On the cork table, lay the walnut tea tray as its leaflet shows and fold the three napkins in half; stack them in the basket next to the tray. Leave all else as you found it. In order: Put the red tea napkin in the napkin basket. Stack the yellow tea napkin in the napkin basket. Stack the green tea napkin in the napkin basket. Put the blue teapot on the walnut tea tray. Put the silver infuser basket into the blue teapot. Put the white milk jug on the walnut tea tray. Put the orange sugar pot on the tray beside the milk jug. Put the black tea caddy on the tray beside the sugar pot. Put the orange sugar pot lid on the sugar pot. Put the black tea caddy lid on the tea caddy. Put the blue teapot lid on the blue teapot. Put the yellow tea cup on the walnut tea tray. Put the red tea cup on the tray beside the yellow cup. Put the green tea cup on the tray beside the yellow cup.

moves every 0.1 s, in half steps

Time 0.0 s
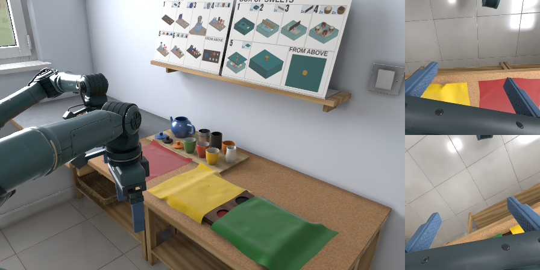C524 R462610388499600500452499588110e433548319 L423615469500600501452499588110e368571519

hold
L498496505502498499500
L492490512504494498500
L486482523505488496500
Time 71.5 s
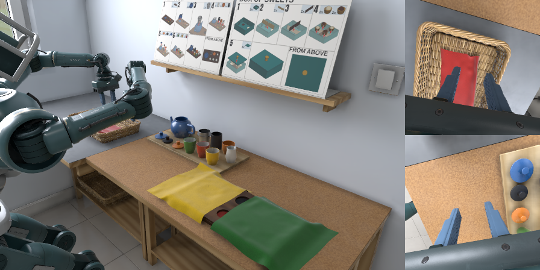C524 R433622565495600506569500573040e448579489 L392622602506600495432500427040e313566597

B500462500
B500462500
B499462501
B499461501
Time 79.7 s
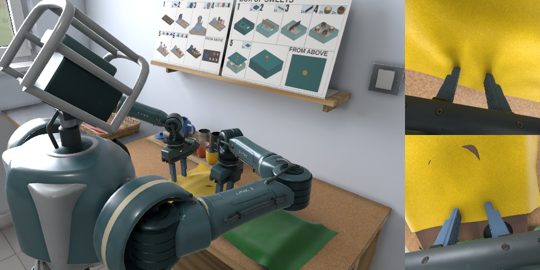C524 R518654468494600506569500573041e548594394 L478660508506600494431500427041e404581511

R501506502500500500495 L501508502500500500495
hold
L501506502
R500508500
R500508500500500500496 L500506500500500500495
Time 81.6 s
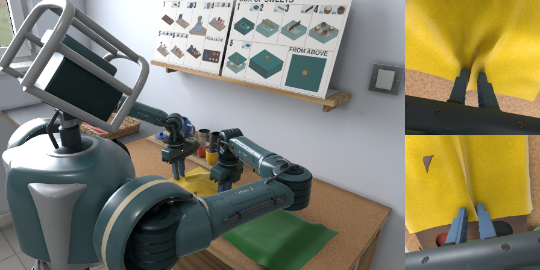C524 R518654468494600506569500572018e548595394 L478660508506600494431500427017e404581511

hold
R500508500500500500495 L498508501500500500495
hold
hold
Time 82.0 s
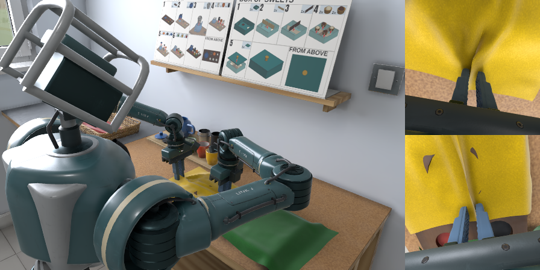C524 R518654468494600506569500572014e548594394 L478660508506600495431501427013e404581511

hold
R502508499498500501496 L500506500498500501496
hold
L500508500
hold
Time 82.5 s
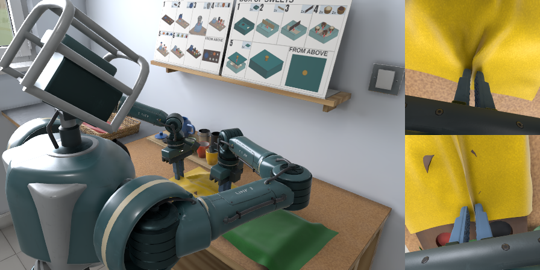C524 R518654468494600506569500572011e548595395 L478660508506600494431500427009e404581511

R500508500500500500495 L498508501500500500497
hold
L498508501498500501504
hold
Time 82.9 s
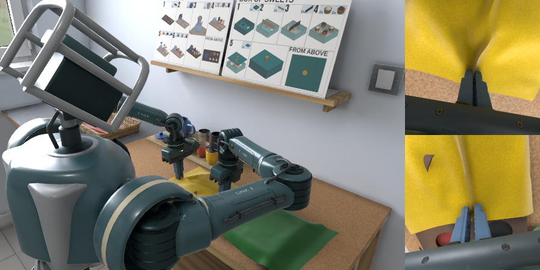C524 R518654469494600506569500572009e548594395 L478660508507600494431500427003e404581511

L498508501500500500495
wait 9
R502506499
R502504499
R500502500
hold
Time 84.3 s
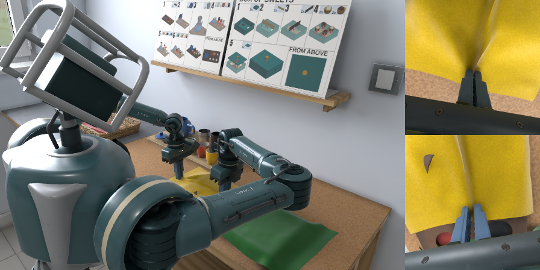C524 R518654468494600506569500572008e548594394 L478660508507600494431501427002e404581511

R500502500
hold
hold
hold
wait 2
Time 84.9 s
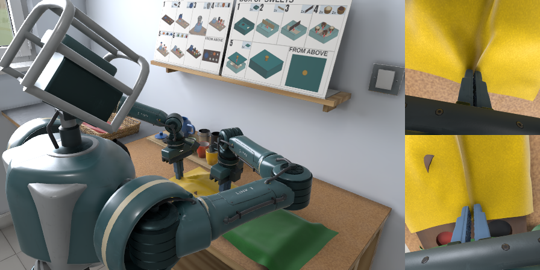C524 R518653468494600506569500572007e548594394 L478660508507600494431501427002e404581511

R500504500500500500505 L498504501
R500500500500500500506 L497502499
R500496500 L497498499
R500494500500500500495 L498492501
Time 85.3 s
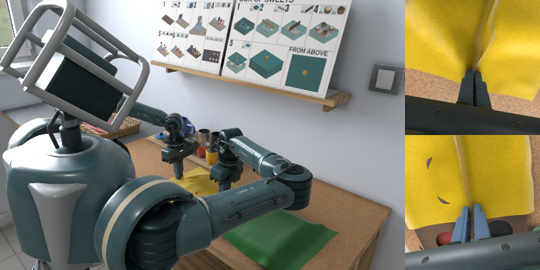C524 R518654468494600506569500572007e548594394 L478660508507600494431500427002e403581511

R500492500 L500488500
R500492500 L500486500
R501492502 L500484500
R501492502 L500484500
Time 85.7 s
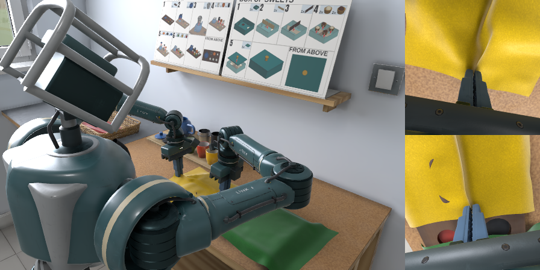C524 R518652468494600506569500572003e548593394 L478657508507600494431500427002e403580511

R500492500500498500500 L500486500499502503500
R500492500500498500497 L500486500
R502492499 L500484500500500500500
R500492500 L500484500
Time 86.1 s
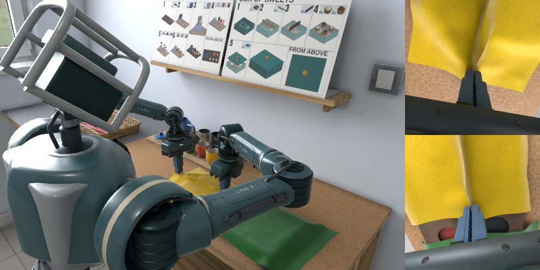C524 R518650469494600506568500573002e548593394 L478653508506600494431499428002e403578510

R500492500 L500486500
R500492500 L500486500
R500494500 L500488500
R500494500 L500490500
